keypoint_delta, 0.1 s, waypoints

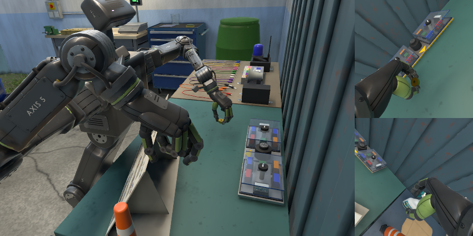R -27 278 367, 0 100 0, 100 0 -5, 46, tips 15 16 124, 24 77 126, 6 77 125, -10 40 66, -21 39 59. L 174 564 999, -2 100 1, -80 -2 59, 19, tips 15 -30 124, 24 -63 125, 6 -64 125, -10 -43 56, -22 -42 51. Base. Camera 660, -2 48 88, 100 5 0

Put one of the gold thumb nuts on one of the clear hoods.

R500500500496500499505500499t500499500i500500500m501501500r500500500l500500500 L540490412508500480495499516t502481494i499508497m500510496r500500500l501501501 B500499500
